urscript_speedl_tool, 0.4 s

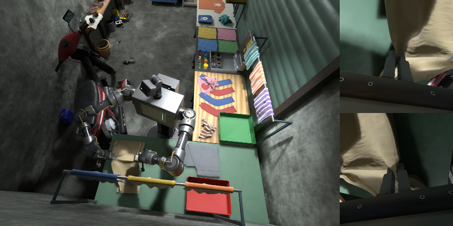R -446 1396 313, 37 93 -3, -92 37 8, 8. L -240 1396 294, -37 93 3, -92 -38 8, 7. Base. Camera 2278, 2 88 48, 100 -2 0

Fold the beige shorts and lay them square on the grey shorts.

speedl(in_tool([0.000, -0.008, -0.020, 0.00, 0.00, 0.00]), a=5) # right
rq_move(245) # right
speedl(in_tool([0.001, 0.008, -0.020, 0.00, 0.00, 0.00]), a=5) # left
rq_move(237) # left
set_base([0.000, 0.000, 0.000])
